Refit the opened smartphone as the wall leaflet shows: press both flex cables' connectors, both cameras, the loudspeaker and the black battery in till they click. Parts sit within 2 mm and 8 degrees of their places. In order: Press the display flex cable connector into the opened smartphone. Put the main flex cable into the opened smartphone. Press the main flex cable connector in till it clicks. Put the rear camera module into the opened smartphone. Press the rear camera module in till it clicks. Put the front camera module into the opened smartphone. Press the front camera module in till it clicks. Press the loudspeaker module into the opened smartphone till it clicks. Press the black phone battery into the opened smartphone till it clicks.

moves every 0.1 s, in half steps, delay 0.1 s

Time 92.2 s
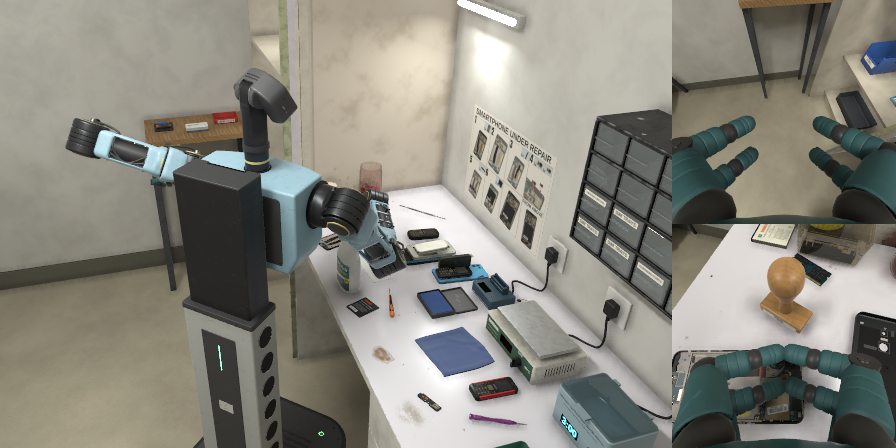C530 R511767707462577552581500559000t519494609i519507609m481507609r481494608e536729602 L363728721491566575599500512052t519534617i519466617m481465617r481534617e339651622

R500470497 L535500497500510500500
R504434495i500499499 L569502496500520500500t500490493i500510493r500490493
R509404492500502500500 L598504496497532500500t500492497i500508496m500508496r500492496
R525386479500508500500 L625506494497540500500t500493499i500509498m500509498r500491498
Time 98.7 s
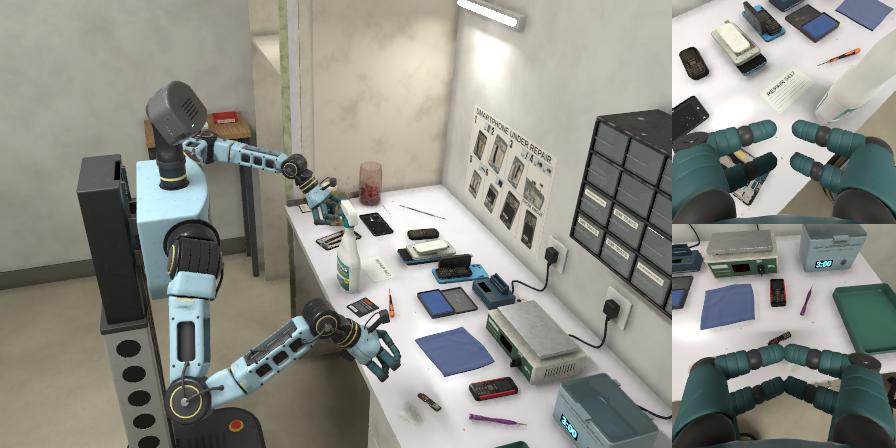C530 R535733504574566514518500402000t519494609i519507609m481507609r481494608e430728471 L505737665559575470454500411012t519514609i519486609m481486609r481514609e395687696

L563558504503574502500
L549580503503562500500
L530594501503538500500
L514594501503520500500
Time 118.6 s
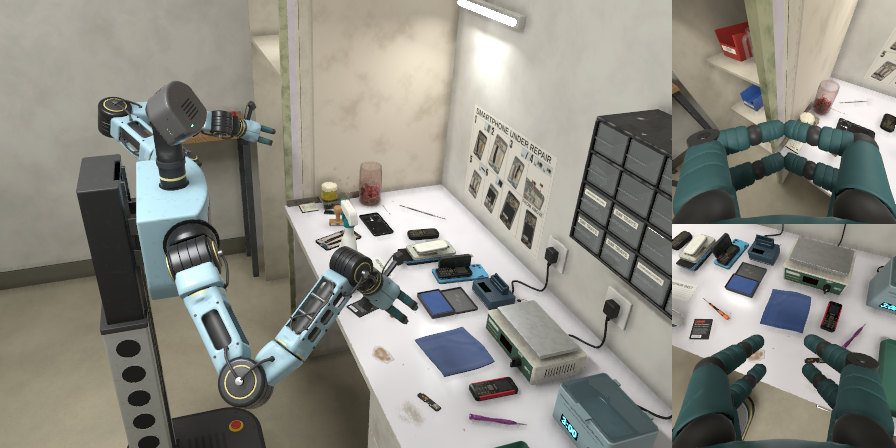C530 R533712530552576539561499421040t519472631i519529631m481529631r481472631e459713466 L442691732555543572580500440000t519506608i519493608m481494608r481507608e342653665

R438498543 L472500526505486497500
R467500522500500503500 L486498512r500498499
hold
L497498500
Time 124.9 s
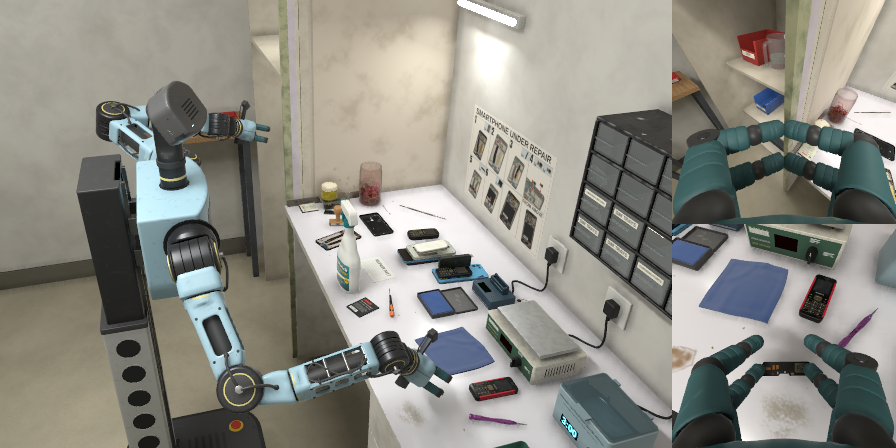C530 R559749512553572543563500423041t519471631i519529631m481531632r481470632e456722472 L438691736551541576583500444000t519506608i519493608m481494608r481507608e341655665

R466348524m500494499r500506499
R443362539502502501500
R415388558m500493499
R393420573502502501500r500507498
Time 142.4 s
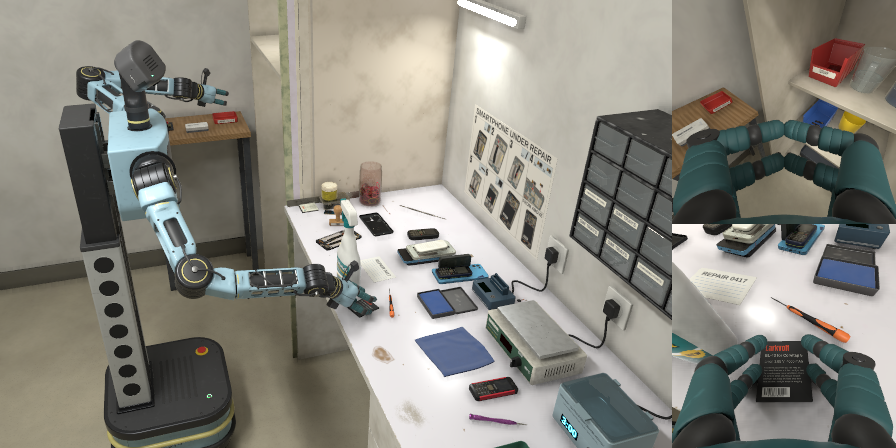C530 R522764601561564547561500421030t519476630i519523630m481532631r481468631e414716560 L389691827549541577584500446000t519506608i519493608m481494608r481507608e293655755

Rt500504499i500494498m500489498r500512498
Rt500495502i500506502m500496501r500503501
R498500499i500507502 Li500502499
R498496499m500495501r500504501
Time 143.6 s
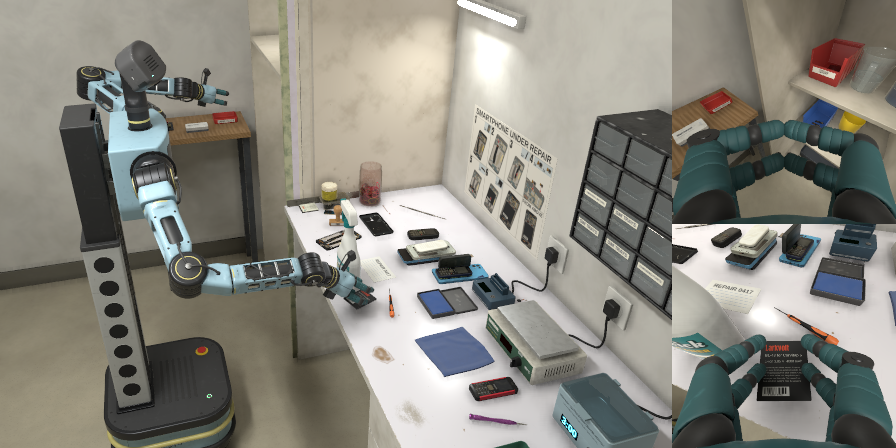C530 R518754599561564546560500420035t519474631i519526631m481528632r481471632e412712555 L390691827549541577584500446000t519506608i519493608m481494608r481507608e293655755

R414458498m500492498r500509498
R401464516502500501500m500491498
R388468541m500491497r500510497e421476468
R381472566m500490497
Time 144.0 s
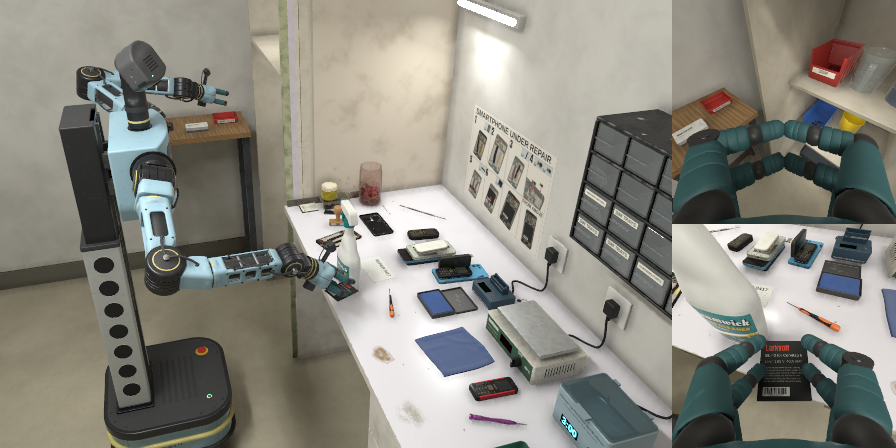C530 R504747599562564546560500420035t519474631i519526631m481528632r481471632e402701545 L390691827549541577584500446000t519506608i519493608m481494608r481507608e293655755

R385478593
R398484615500500500500m500489497r500511497
R419488637
R442492650m500488497r500512497
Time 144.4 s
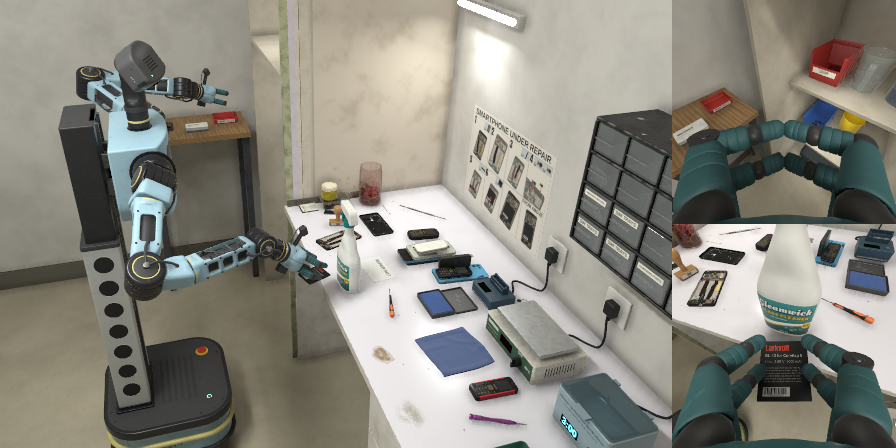C530 R485743616562564546560500420035t519474631i519526631m481529631r481472631e390705544 L389691827549541577584500446000t519506608i519493608m481494608r481507608e293655755

R464496658502502501500
R484500661m500487497r500513497
R502502665
R517506665m500486497
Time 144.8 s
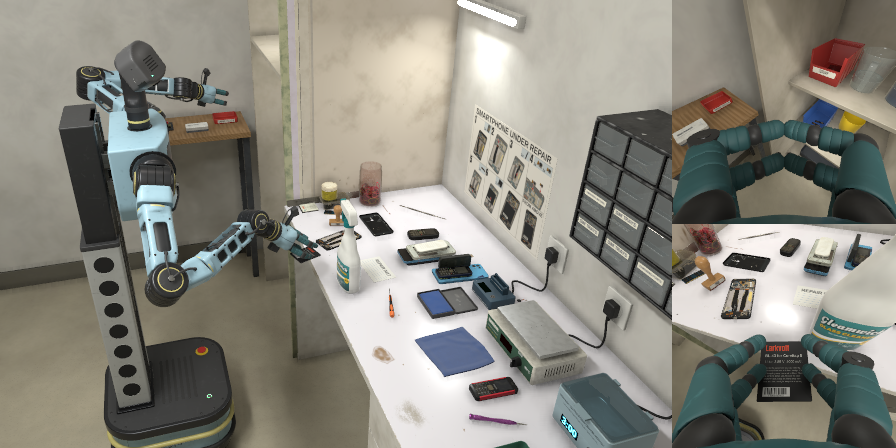C530 R479743642562564545558500419035t519474631i519526631m481529631r481472631e398719555 L389691827549541577584500446000t519506608i519493608m481494608r481507608e293655755

R533510664501498498500r500514497
R549514660m500485497
R562522649m500485496r500515496
R574530638m500484496
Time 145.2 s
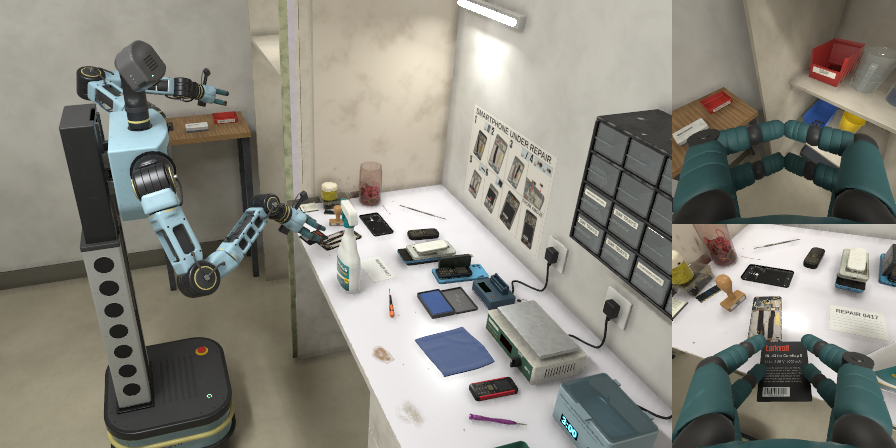C530 R486745670563564545558500419035t519474631i519526631m481528631r481472631e411733581 L389691827549541577584500446000t519506608i519493608m481494608r481507608e293655755

R577540615r500516496e554492615
R570548586m500484496
R552548554m500483496r500517496
R530544526
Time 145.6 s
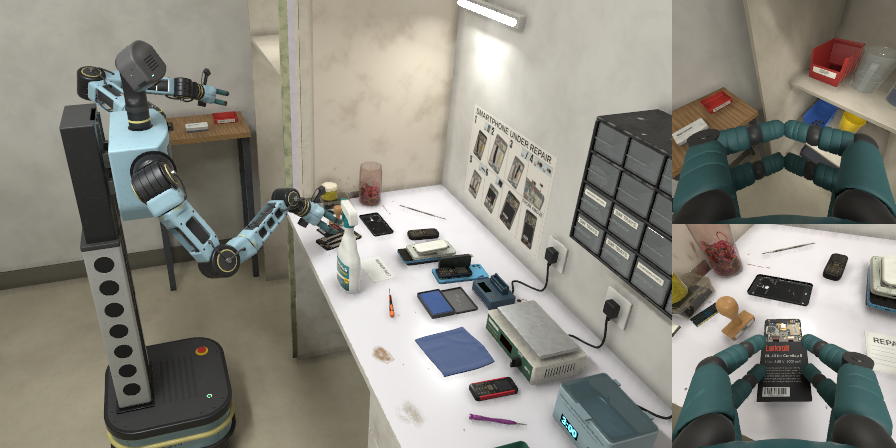C530 R500753691562564545558500419035t519474631i519526631m481528631r481472631e421733605 L390691827549541577584500446000t519506608i519493608m481494608r481507608e293655754

R513532510
R504518501m500482495r500518495
Rm500481495
Rr500519495
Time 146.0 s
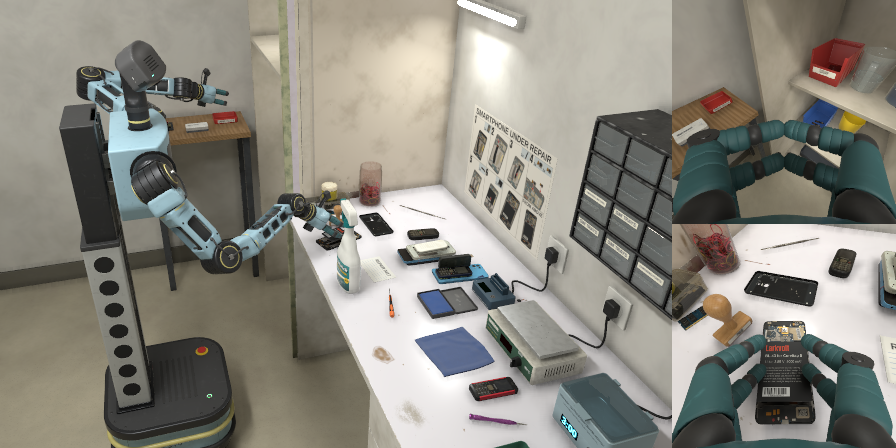C530 R502757692562564545559500419035t519474631i519526631m481528631r481471631e421733607 L389691827549541577584500446000t519506608i519493608m481494608r481507608e293655754

hold
Rm500480495r500520495
hold
Rm500479494r500521494
hold
Rm500478494r500522494
hold
Rm500477493r500523493
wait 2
R500506497m500476493r500524493
R500514497m500476493
R498518496m500475492r500525492
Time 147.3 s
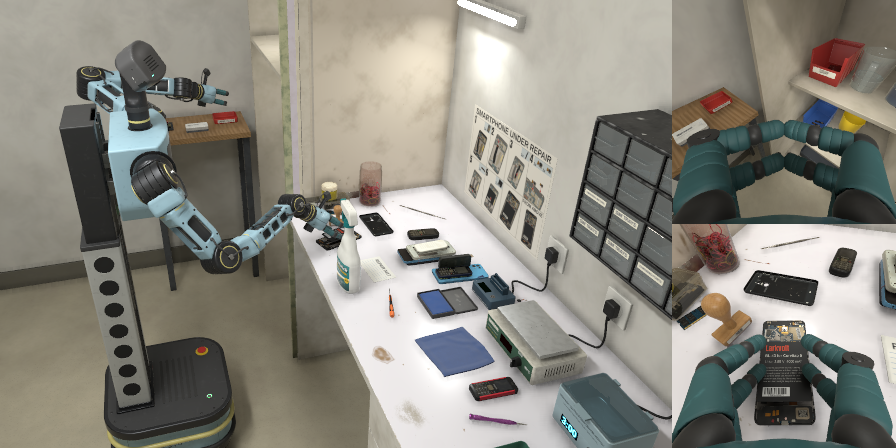C530 R502758692562564545559500419035t519474631i519526631m481528632r481471631e421733607 L389691827549541577584500446000t519506608i519493608m481494608r481507608e293655754

R497518498
R497514498r500526492
R498512499m500474492
R500508497m500474491r500526491
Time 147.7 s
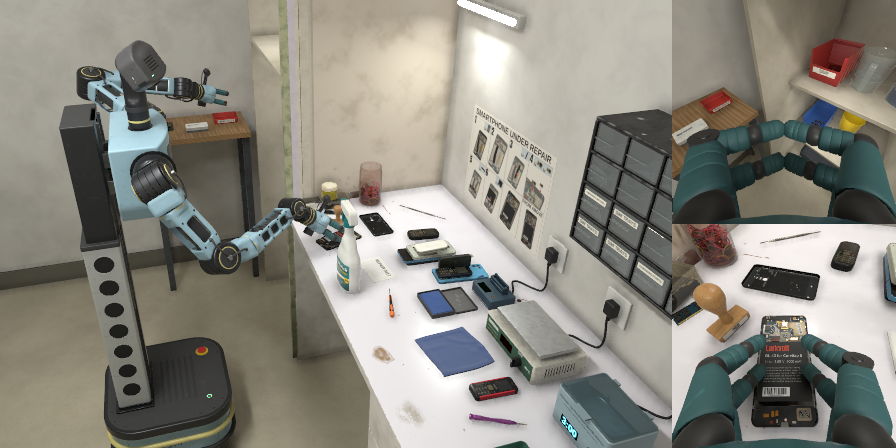C530 R501761692562564545559500419035t519474631i519526631m481528632r481471631e421733607 L389691827549541577584500446000t519506608i519493608m481494608r481507608e293655754

R500506497m500473491r500527491
hold
R500502497r500528491
R498502499m500472490r500528490
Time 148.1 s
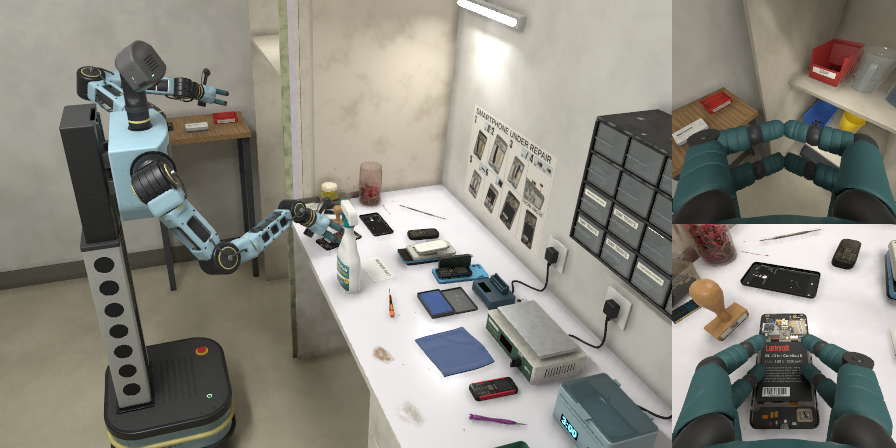C530 R502762692562564545559500419035t519474631i519526631m481528632r481471631e420733607 L389691827549541577584500446000t519506608i519493608m481494608r481507608e293655754

hold
Rm500471490r500529490
R500504497
Rm500470489r500530489
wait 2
R500500497t500488500i500512500m500481493r500519493
R500496497t500476500i500524500m500494498r500506498
R500494497t500475500i500526500m500502500r500498500
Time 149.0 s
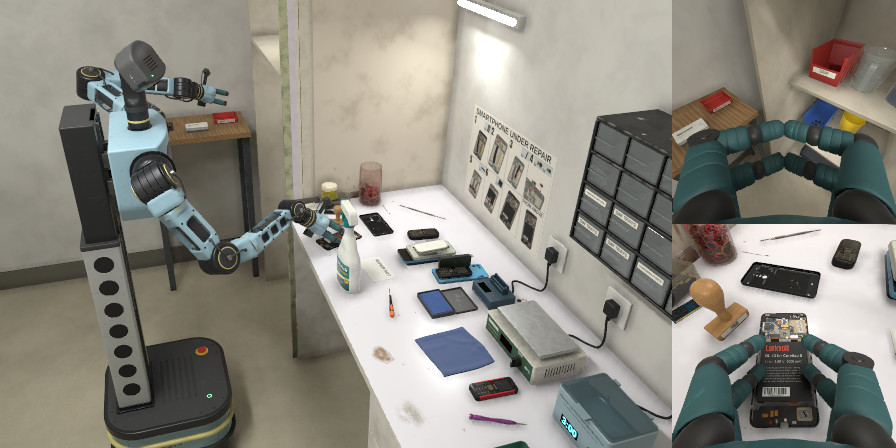C530 R501762692562564545559500419045t519468632i519530632m481528631r481471631e420734607 L389691827549541577584500446000t519506608i519493608m481494608r481507608e293655755

Rt500483499m500507501r500494501
R498492499i500510499m500512501r500489501
Rm500519500r500482500
Rm500518500r500481500
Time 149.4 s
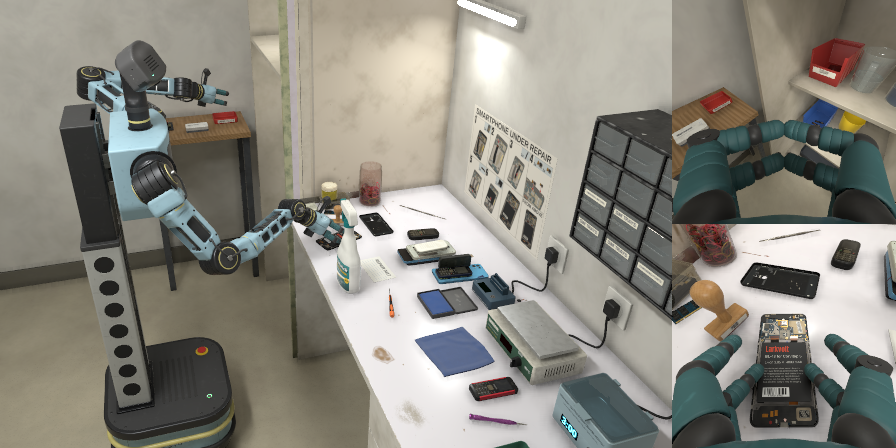C530 R502762692562564545559500419087t519448631i519551632m481533632r481467632e420733607 L389691827549541577584500446000t519506608i519493608m481494608r481507608e293655754

Rm500514499r500485499
Rm500509499
R500496497
R500482497
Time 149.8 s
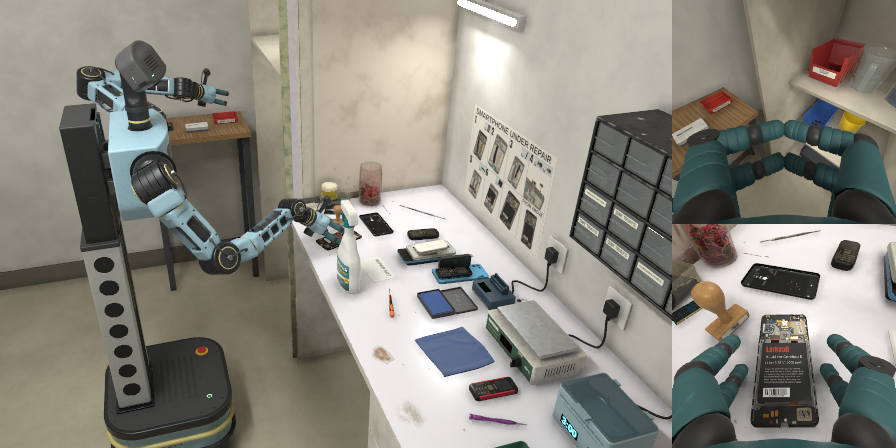C530 R502761692562564545559500419090t519447631i519553631m481551631r481449631e420733607 L390691827549541577584500446000t519506608i519493608m481494608r481507608e293655754

R498460496
R495432496e519488495
R492412494
R483404486
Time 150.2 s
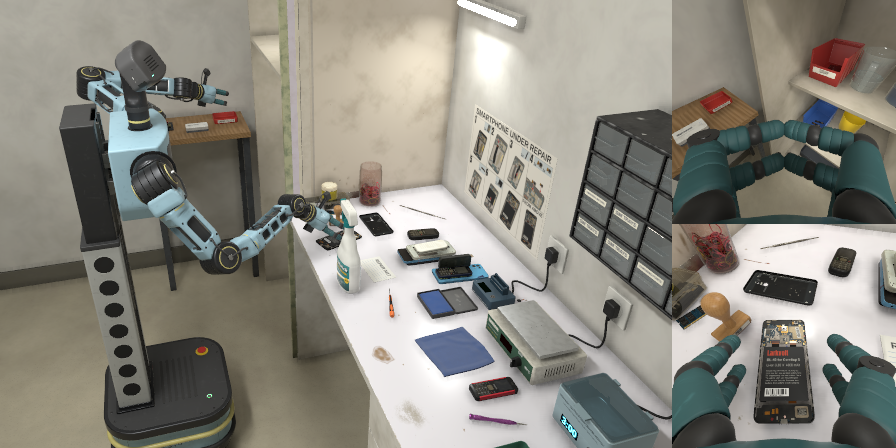C530 R501756692562564545559500419090t519447631i519553631m481553631r481448631e421733606 L389691827549541577584500446000t519506608i519493608m481494608r481507608e293655754

R470404476
R453416465
R440430457
R436450455e487504459
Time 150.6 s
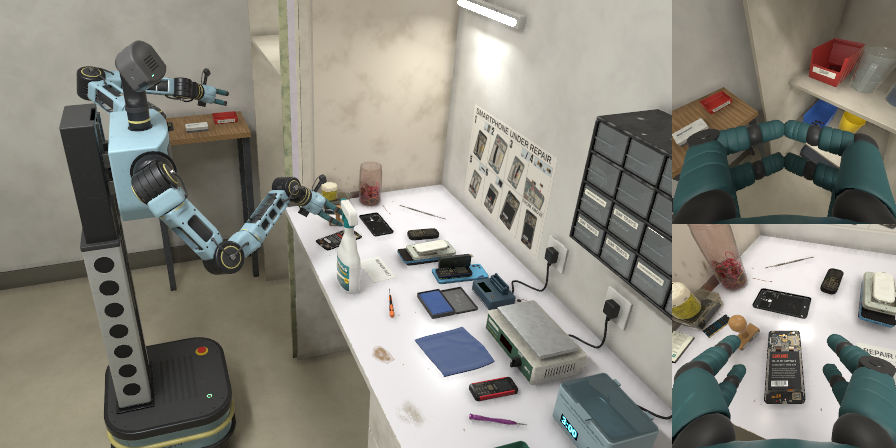C530 R497740689563563546559500419090t519447631i519553631m481553631r481448631e423731603 L389691827549541577584500446000t519506608i519493608m481494608r481507608e293655754

R442462457
R458476466
R470486476
R484492488
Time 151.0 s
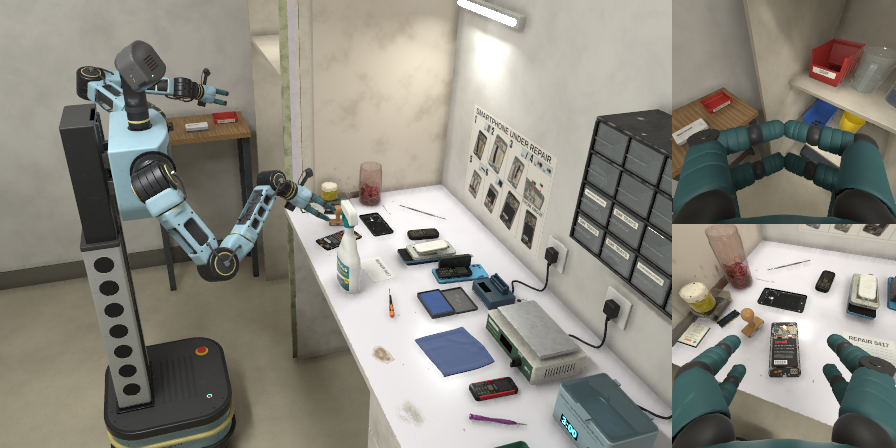C530 R487732681563563546559500419090t519447631i519553631m481553631r481448631e420733596 L389691827549541577584500446000t519506608i519493608m481494608r481507608e293655755

hold
hold
hold
hold
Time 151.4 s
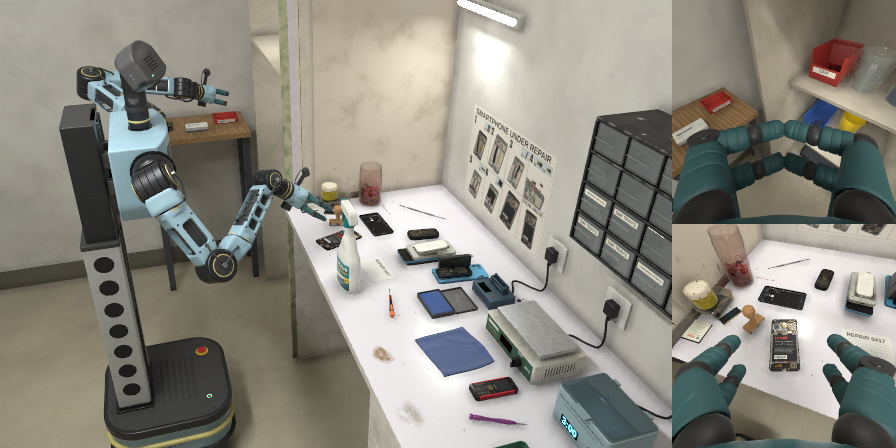C530 R485731680562564545559500419090t519447631i519553631m481553631r481448631e420733596 L390691827549541577584500446000t519506608i519493608m481494608r481507608e293655755

hold
hold
hold
hold
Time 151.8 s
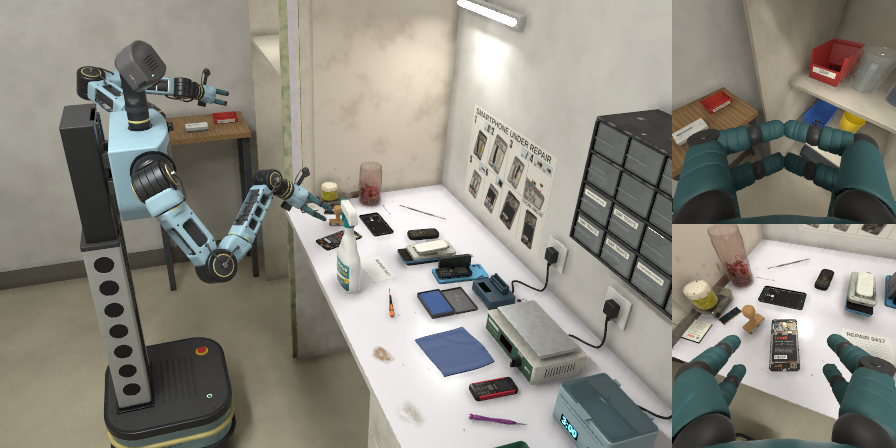C530 R485731680562564545559500419090t519447631i519553631m481553631r481448631e420733596 L390691827549541577584500446000t519506608i519493608m481494608r481507608e293655755

hold
Li500501499
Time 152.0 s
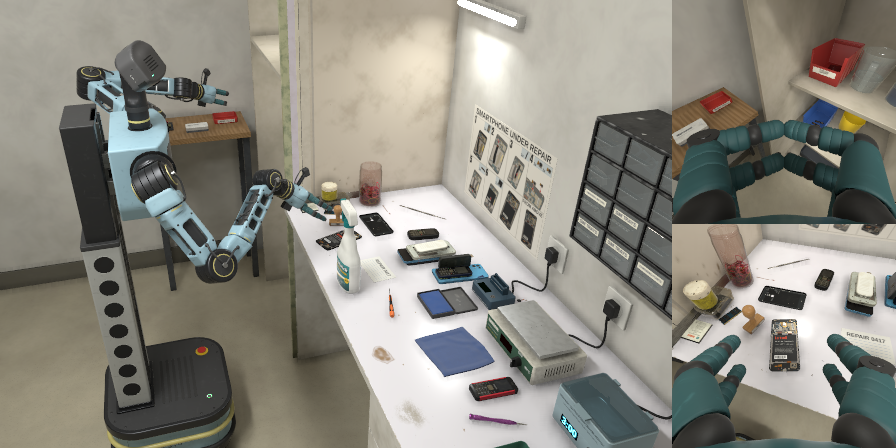C530 R485731680562564545559500419090t519447631i519553631m481553631r481448631e420733596 L390691827549541577584500446000t519506608i519493608m481494608r481507608e293655755

hold
hold
hold
hold
Li500502499
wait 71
Lm500501499
hold
hold
hold
hold
hold
hold
hold
Lm500502499
hold
hold
hold
hold
hold
hold
hold
hold
hold
hold
Li500502499
hold
hold
hold
hold
hold
hold
hold
hold
hold
hold
hold
hold
hold
hold
hold
hold
hold
hold
hold
hold
hold
hold
hold
hold
hold
hold
hold
hold
hold
hold
hold
hold
hold
hold
hold
hold
hold
hold
hold
hold
hold
hold
hold
hold
hold
hold
hold
done
